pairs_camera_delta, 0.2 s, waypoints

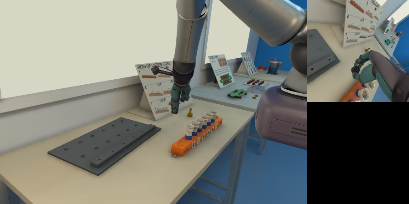R 91 28 935, -6 95 30, 11 -29 95, 19, tips 15 30 124, 25 64 126, 6 65 126, -10 43 56, -22 42 51. Base. Camera 418, 6 -95 -29

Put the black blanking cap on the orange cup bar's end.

position x=+59 y=-8 z=+38 rotation rx=-0.5 ry=+8.1 rz=+2.4 grip=-15 thumb thumb_x=+2 thumb_y=+17 thumb_z=-5 index index_x=-2 index_y=-8 index_z=-2 middle middle_x=-1 middle_y=-9 middle_z=-3 ring ring_x=+0 ring_y=+0 ring_z=+0 little little_x=+0 little_y=+0 little_z=+0 | base forward=+0 left=+0 turn_left=+0.0
